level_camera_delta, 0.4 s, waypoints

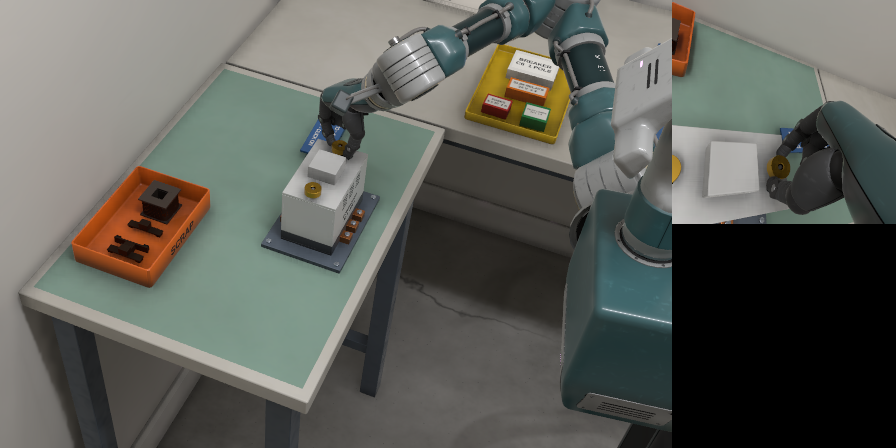R 63 856 1025, -1 100 -1, -63 0 78, 12, tips 14 28 124, 17 64 125, 7 45 63, -10 43 56, -22 42 51. Base. Camera 977, 5 71 70, 100 -7 0

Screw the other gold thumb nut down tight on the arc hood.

R500500500500500500518t501486500i500515501m500499506r500498503l501498503 B500500500
